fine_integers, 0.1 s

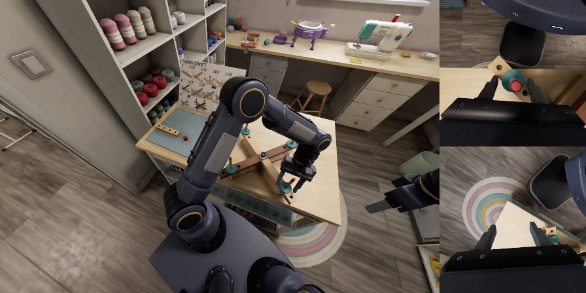R 406 -262 232, 0 0 -100, -77 64 0, 70. L 379 -36 92, -40 -7 -91, -18 98 1, 60. Base. Head 37 54. Camera 31 44 674, 47 36 -81, 61 -80 0
40585,-26197,23232,-13303,28457,-32,6967,37861,-3638,9219,2542,-27097,452,5992,0,0,0,6513,9355

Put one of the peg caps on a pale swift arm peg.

40598,-26202,23224,-13306,28462,-48,6967,37815,-3681,9606,2542,-27096,454,5992,8,-20,-4,6507,9355
